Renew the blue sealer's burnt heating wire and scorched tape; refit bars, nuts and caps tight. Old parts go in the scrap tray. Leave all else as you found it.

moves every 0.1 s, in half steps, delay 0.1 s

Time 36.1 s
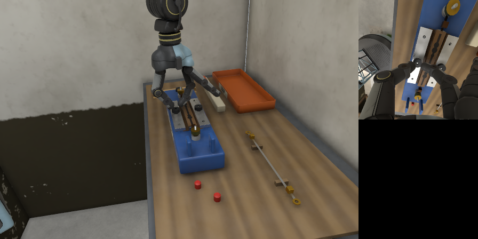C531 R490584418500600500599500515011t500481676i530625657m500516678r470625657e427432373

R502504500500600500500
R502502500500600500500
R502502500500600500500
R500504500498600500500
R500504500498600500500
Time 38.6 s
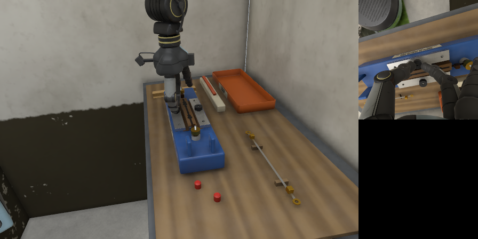C531 R489586418500600500497500600012t500482676i530625657m500517678r470625657e440432362

R500510502500396500500t500498501
R500510500500396500500e518494466
R500510502502396500500e518496466
R500510502502396500500
R502510500500398500500
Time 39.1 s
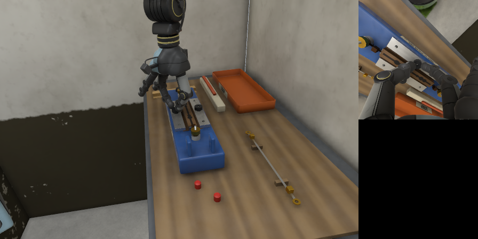C531 R489586418500600500417500556012t500481676i530625657m500517678r470625657e447432355

R502510500500398500500
R502510502500396502500
R502510500500396502500
R502510502500396502500m500499500
R500510502500396500500
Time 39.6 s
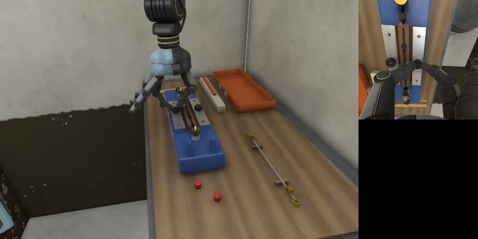C531 R489586417500600500406500467012t500481676i530625657m500517678r470625657e456435346

R502508500500408500500
R500500502500446502500t500498501
R500494502
R501494504
hold
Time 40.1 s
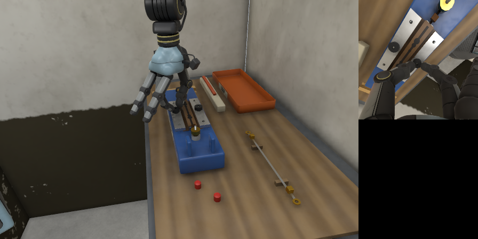C531 R489584417500600500428500431013t500480677i530625657m500516678r470625657e460436342

Rt500501500m500501500
Rt500501499
R500504502500512500500
R500504502500548500500
R499502504500584500500
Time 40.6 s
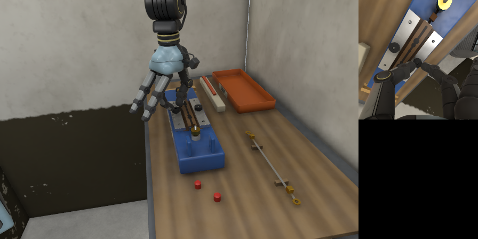C531 R489584417500600500418500443012t500481676i530625657m500517678r470625657e459435343

R501502504500598500500
R501502504500600500500
R502504502500602500500
R501504504500602500500
R503502505500600500500
